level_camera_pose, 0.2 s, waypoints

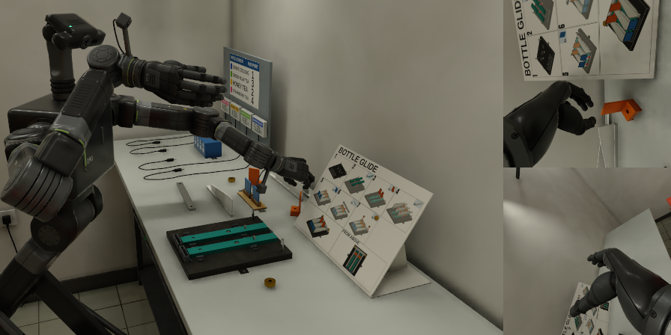R -85 175 1019, 90 11 43, 42 8 -90, 96, tips 15 -12 123, 21 106 124, 4 106 125, -13 107 122, -28 104 102. L 170 607 1481, 23 67 70, -97 7 25, 19, tips 15 -30 125, 24 -64 125, 6 -64 125, -10 -40 66, -21 -39 60. Base. Camera 721, 1 35 94, 100 -2 0
R479544505590511543542508410096t500500500i500500500m500500500r500500500l500500500 L543652620523567570403507525019t500500500i500500500m500500500r500500500l500500500 B500500500

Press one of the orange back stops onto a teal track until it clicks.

L543655622523567571403507525020m500500501l501500500
